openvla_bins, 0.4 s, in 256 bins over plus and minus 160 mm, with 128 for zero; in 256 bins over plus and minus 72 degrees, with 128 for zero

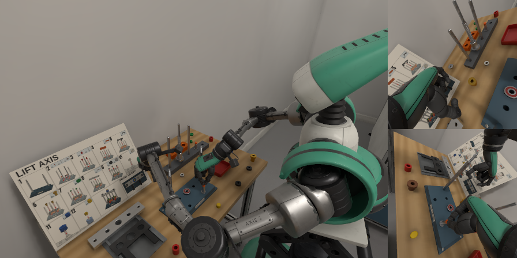R 41 218 897, -1 85 53, -99 4 -9, 0, tips 15 40 124, 17 51 125, 6 43 70, -10 41 62, -21 40 56. L -162 185 888, -1 86 52, 31 49 -81, 27, tips 16 -18 106, 16 -76 107, 6 -44 74, -10 -41 66, -21 -39 60. Base. Camera 1498, 1 -86 -51

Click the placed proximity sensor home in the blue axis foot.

128 135 132 128 128 128 0 130 141 122 131 114 121 128 128 126 128 129 127 128 129 127 128 128 128 128 128 128 74 128 128 128 128 128 128 128 128 128 128 128 128 128 128 128 128 128 128
